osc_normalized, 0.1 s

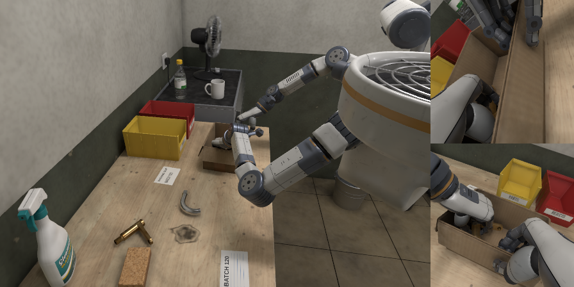R 511 83 994, -25 30 -92, 72 69 3, 7, tips 15 37 123, 20 59 125, 4 59 125, -13 58 122, -27 57 109. L 506 190 928, 4 6 -100, -96 27 -3, 7, tips 14 -32 123, 16 -63 124, 6 -45 63, -10 -43 56, -22 -42 51. Camera -211 789 1587, 67 -52 -53, -60 -80 2

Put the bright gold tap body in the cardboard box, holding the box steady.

[0.000, 0.000, 0.000, 0.000, 0.000, 0.000, 1.00, 0.000, 0.000, 0.000, 0.000, 0.000, 0.000, 0.000, 0.000, 0.000, 0.000, 0.000, 0.000, 0.000, 0.000, 0.000, 0.000, 0.000, 0.000, 0.000, 0.000, 0.000, 1.00, 0.000, 0.000, 0.000, 0.000, 0.000, 0.000, 0.000, 0.000, 0.000, 0.000, 0.000, 0.000, 0.000, 0.000, 0.000]
